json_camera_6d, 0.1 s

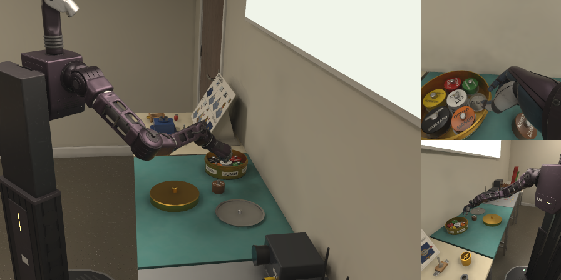R 56 72 1812, 8 57 82, 97 13 -18, 12, tips 12 22 105, 13 57 105, 5 36 62, -8 34 56, -18 33 50. Base. Camera 883, 5 -92 -40
{"arm": {"position": [0.056, 0.072, 1.812], "rotation": [0.210, -0.810, 0.548, 0.975, 0.130, -0.181], "gripper": 0.012, "thumb": [0.012, 0.022, 0.105], "index": [0.013, 0.057, 0.105], "middle": [0.005, 0.036, 0.062], "ring": [-0.008, 0.034, 0.056], "little": [-0.018, 0.033, 0.050]}, "base": [0.000, 0.000, 0.000]}

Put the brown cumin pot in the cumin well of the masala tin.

{"arm": {"position": [0.046, 0.092, 1.764], "rotation": [0.191, -0.745, 0.639, 0.981, 0.119, -0.155], "gripper": 0.012, "thumb": [0.012, 0.022, 0.105], "index": [0.013, 0.057, 0.106], "middle": [0.005, 0.037, 0.062], "ring": [-0.008, 0.034, 0.055], "little": [-0.018, 0.033, 0.050]}, "base": [0.000, 0.000, 0.000]}
